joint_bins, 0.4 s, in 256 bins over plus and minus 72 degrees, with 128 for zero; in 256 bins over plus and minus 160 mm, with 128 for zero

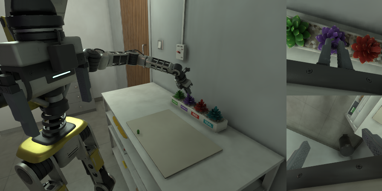R joints 145 48 -114 110 -51 97 -124, 349 -203 450, 0 0 -100, 0 100 0, 110. L joints 61 76 -75 70 -120 54 57, 479 643 151, 34 42 -84, 77 -64 0, 14. Torso joints 468. Base. Camera 583 -373 583, -37 83 -41, 92 38 -5

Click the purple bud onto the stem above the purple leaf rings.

128 128 128 128 128 128 128 255 128 126 128 123 129 127 126 0 128 128 128 128
